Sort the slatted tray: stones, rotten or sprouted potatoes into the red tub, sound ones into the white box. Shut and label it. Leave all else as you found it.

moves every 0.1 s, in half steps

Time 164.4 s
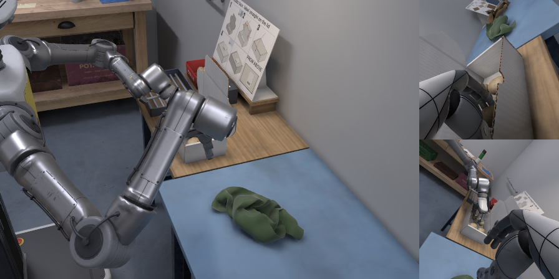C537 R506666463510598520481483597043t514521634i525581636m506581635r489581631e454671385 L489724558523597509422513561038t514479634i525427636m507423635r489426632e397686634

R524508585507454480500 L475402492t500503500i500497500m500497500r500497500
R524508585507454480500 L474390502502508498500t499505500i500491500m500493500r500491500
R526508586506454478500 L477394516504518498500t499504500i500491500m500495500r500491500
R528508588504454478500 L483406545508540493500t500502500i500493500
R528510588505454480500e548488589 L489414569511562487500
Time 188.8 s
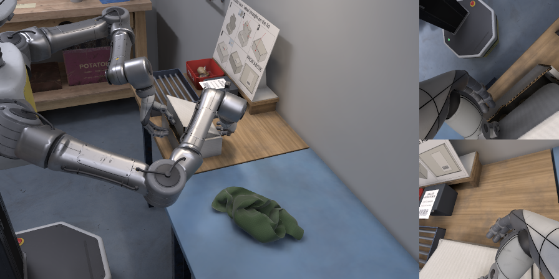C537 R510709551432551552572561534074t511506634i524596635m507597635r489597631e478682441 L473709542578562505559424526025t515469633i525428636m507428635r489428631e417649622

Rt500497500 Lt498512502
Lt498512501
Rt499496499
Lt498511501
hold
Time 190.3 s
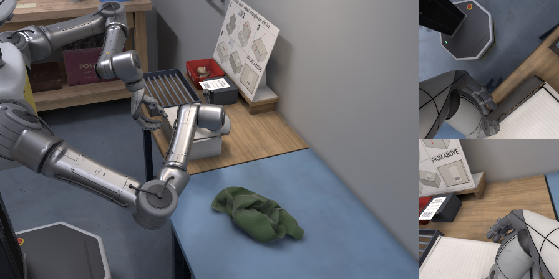C537 R507712549451563561587531537078t511503634i524596635m507597635r489597631e472691429 L466703547581559508556420523019t516467635i525431636m507432635r489431631e412645627

R490508501507500487500 L492470593519482487500
R494504500503500492500t500502500 L497472600519480485500
L501476604519480485500
Rt500502501 L509486606515484487500
Rt500502501 L521496605509488491500
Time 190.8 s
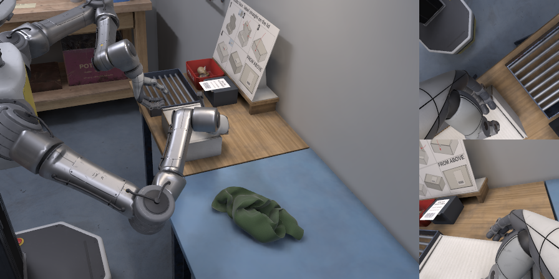C537 R506712549455564562589526538077t511503634i524596635m507597635r489597631e471693428 L466697575584545530541411517020t516467634i525431636m507431635r489431631e398640638

Rt500503501 L535506606506492496500
L545516605
L552522609
Rt501504500 L554526611
L553530597
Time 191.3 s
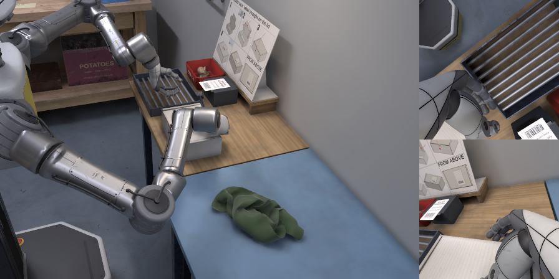C537 R506712549455564562589526538077t511504634i524596635m507597635r489597631e471693427 L478701604584543534540410517020t516467634i525431636m507431635r489431631e385643646

L551534579
L552544555
Rt501505500 L554550534
L539540515
hold
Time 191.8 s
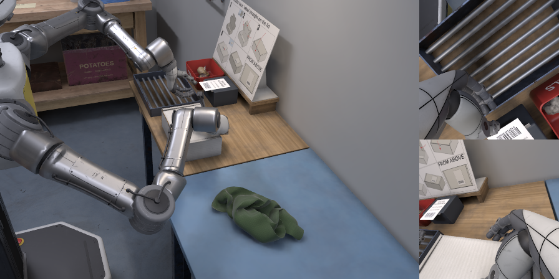C537 R506712549454564562589526538077t511503633i524596635m507597635r489597631e471693428 L491712618584543534540410517020t516467634i525431636m507431635r489431631e388650645

R496506500 L500502498
Rt501507501
hold
hold
L500500498
Rt501507500 L502500496
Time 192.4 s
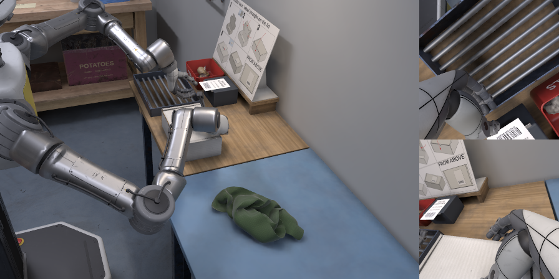C537 R506712549454564562589526538076t511504634i524596635m507597635r489597631e471693427 L492713618584542534539409516020t516467634i525431636m507431635r489431631e388650645

hold
hold
hold
R504494504i500498500m500498500r500499500 L519498507
R510480503i500494500m500495500r500495500 L537498516
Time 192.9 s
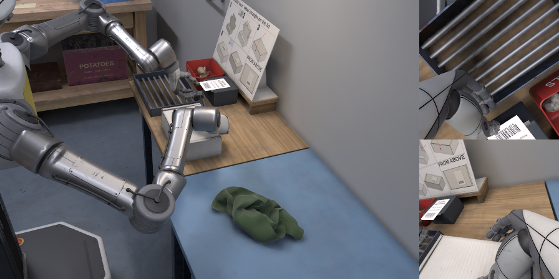C537 R507711550455564562589526538070t512509634i524595635m507596635r489597631e471693428 L495713619584543534539410516020t516467634i525431636m507431635r489431631e389651645

R514462499t501507500i500491500m500492500r500492500 L541500515e527498484
R511450491t501508500i500489500m500490500r500490500 L533498514
R505448486502498498500t502510500i500489500m500489500r500489500 L525494508
R503456486499490492500t502510500i500489500m500489500r500489500 L519496507
R501466488496456472500t501509500i500490500m500489500r500489500
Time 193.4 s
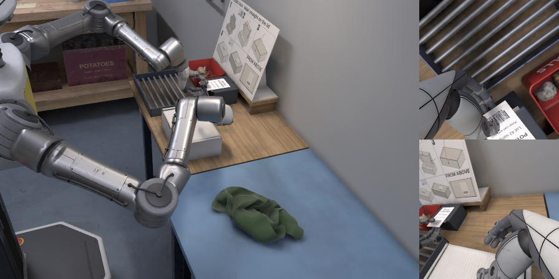C537 R509700547454567559587521544041t514522634i524578635m507580636r489581632e474686427 L503713622584543534539410516020t516467634i525431636m507431635r489431631e394650642

R497472490492420448500t501507500i500496500m500495500r500495500
R491476487492402438500t500502500i500497500m500495500r500495500
R485480483492400436500t500502500
R481486483493398434500i500498500
R479490485492398434500t501510498i500493499m500496499
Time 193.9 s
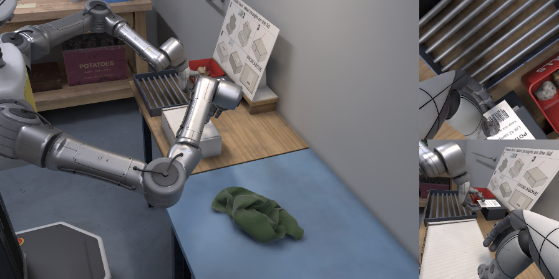C537 R507697542469594515521491597030t515527634i524573635m507574636r489574632e478674433 L503713622584543534539410516020t516467634i525431636m507431635r489431631e394650642

R479492485492400436500t500501500i501500500m499500500
R479494485492406440500m500501500
R485496489493440462500
R494496494495476486500i500501500
hold
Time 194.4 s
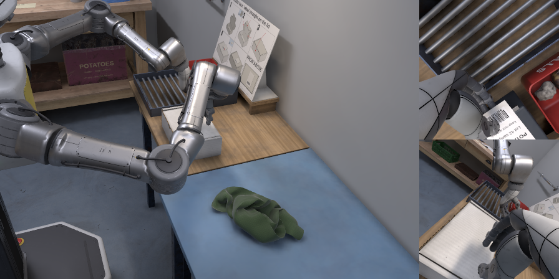C537 R505696539500600502465498594030t515528634i525573635m507574635r489574632e481669439 L503713622584543534539409516020t516467634i525431636m507431635r489431631e394650642

hold
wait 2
R496498500
hold
R496498500
hold
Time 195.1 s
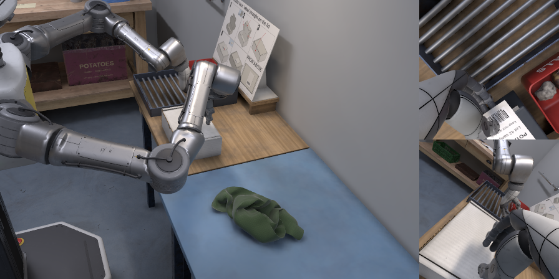C537 R505696539499600501465499594030t515528634i525573635m507574635r489574632e481669440 L503713622584543534539410516020t516467634i525431636m507431635r489431631e394650642

hold
R498498498
Lt501497500i500505500m500503500r500503500
Lt501495500i500506500m500505500r500504500
Li500507499r500504500
Lt501496500i500507499m500505500r500504500
Lt501496500i500506500m500505500r500504500
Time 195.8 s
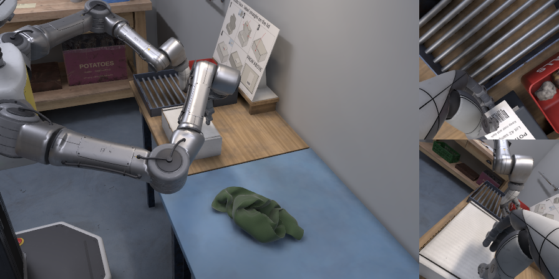C537 R505696539499600501465499594030t515528634i525573635m507574635r489574632e481669440 L503713622584543534539410516008t516462634i525439635m507437635r489435631e394650642

Lt501496500m500505500r500504500
Lt501496500i500504500m500505500r500504500
Lt501496500m500505500r500504500
Lt500499500i500502500m500501500r500505500
Lt500495498i499504498m500500499r500507500
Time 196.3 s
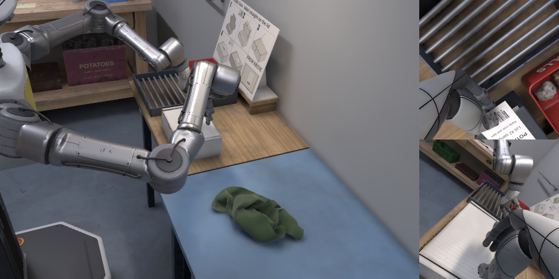C537 R505696539499600501465499594030t515528634i525573635m507574635r489574632e481669440 L503713622584543534539409516000t517459635i525443636m507443636r489442631e394650642

L498498500t501490496i498506497m500501498r500506500
Lt501486495i498508497m500503498
Lt501487495
L492486497t501488496i499508497
L481468493t501487496m499503499r500501500
